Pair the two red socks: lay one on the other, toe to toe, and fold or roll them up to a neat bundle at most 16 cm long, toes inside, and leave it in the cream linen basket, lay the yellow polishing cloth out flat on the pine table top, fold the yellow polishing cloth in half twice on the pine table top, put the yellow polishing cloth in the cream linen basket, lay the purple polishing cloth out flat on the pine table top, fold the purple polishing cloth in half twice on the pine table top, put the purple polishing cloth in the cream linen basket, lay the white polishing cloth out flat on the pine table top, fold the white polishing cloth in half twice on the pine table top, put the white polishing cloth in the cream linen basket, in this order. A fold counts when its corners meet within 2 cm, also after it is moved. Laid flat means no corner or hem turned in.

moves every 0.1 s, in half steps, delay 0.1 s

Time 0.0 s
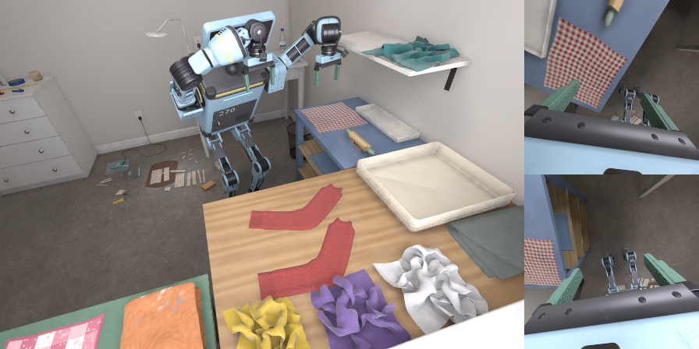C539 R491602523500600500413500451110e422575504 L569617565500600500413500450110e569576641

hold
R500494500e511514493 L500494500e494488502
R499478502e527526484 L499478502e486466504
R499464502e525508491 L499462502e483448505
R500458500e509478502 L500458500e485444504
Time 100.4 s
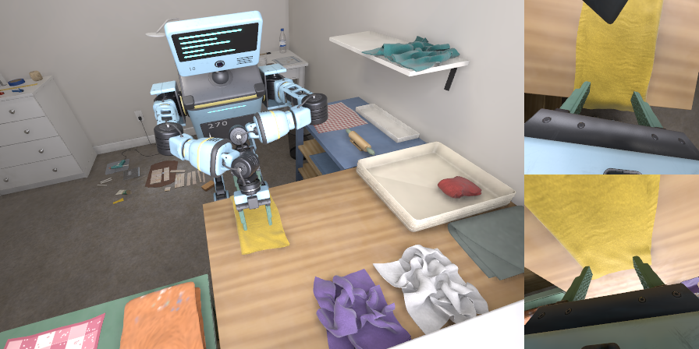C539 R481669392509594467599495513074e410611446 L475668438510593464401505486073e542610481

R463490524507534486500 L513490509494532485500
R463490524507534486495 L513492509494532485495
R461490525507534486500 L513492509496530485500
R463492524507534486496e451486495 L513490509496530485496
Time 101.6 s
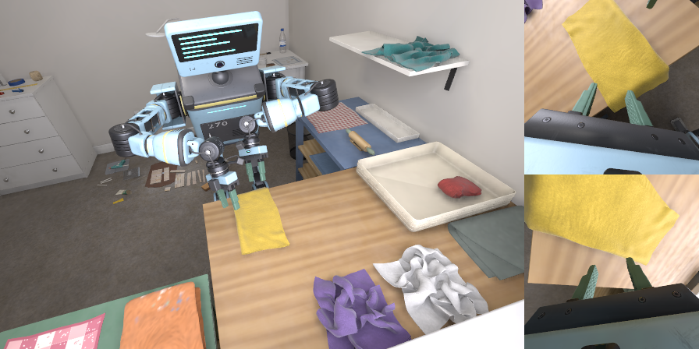C539 R459663410518593467573465442052e375607443 L483663444508582444423541549051e551600487

R495504549489522476500e462504506 L505504509488528478500
R500504552487520475500 L504504507488528478500
R500508552485520475500 L503504505488526478500
R500508552485520475500 L504506507488526478500
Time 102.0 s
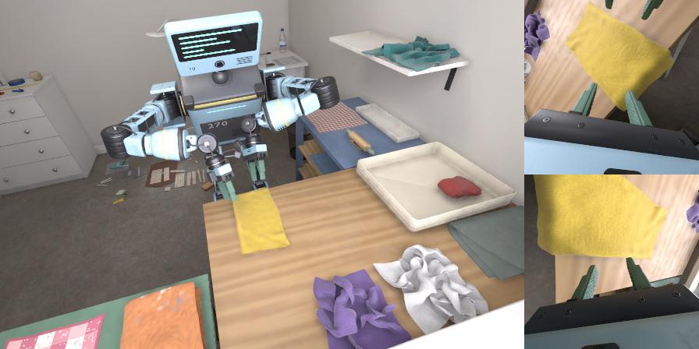C539 R458664422529583452553445435052e366610445 L484664446508574433445559559051e552598488

R498508552485520475500 L502506508486526479500
R498506552485520475500 L502506508486526479500e500490500
R500506552485520475500 L502506508488528478500e501488502
R500506552485520475500 L502504508488528478500e499490502
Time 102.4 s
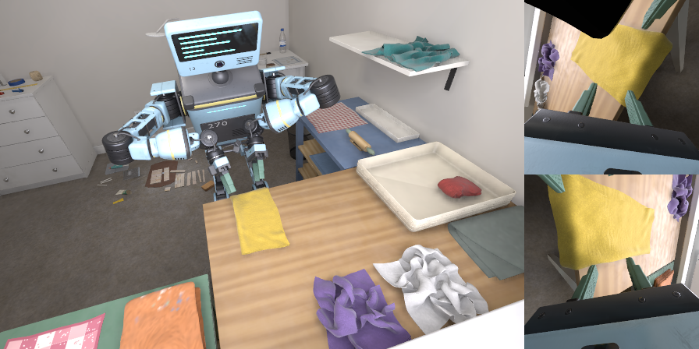C539 R458666434536571439531429437052e365617445 L484665447504566425468572562051e552596488

R498506546488516478500 L502504508489522482500
R499502534489512482500 L500504506490516486500
R499500519493508489500 L501502502494510491500
hold
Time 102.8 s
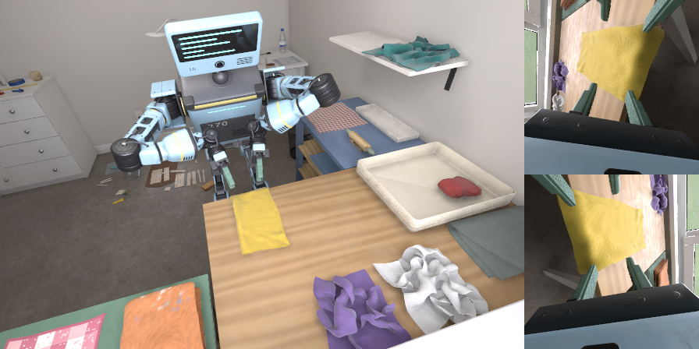C539 R458666441538561430516421440052e368623444 L484666448501560420484579559051e551596488

L500500500
R500502500
R500502500500500500500
R502508508493500498500 L498508507496500499500
